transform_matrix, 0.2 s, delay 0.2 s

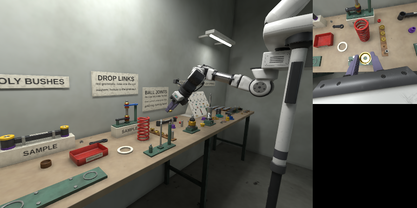R 602 371 967, 64 5 -77, 9 -100 1, 33. Base. Camera 127 1017 1119, 66 -74 -15, -74 -67 2
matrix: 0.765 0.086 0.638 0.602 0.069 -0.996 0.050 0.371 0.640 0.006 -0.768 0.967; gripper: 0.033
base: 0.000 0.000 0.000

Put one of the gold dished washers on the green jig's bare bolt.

matrix: 0.765 0.076 0.639 0.582 0.061 -0.997 0.044 0.394 0.641 0.005 -0.768 0.949; gripper: 0.000
